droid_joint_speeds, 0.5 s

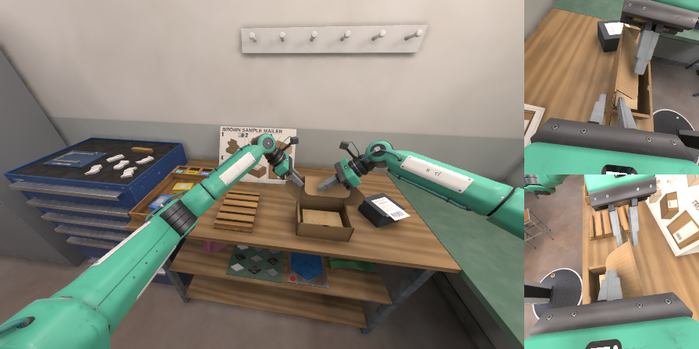R joints 88 42 -88 83 -55 63 -58, 677 -129 191, 0 71 -70, 100 0 0, 0. L joints 67 11 -48 68 85 -80 136, 720 -51 179, 2 -70 -71, -100 -2 0, 22. Torso joints 633. Base. Camera 144 12 592, 82 13 -56, 15 -99 0

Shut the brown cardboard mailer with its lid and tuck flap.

[0.00, 0.00, 0.00, 0.00, 0.00, 0.00, 0.00, 1.00, 0.07, 0.04, 0.04, -0.31, 0.09, -0.07, -0.30, 0.80, 0.003, 0.000, 0.000, 0.000]
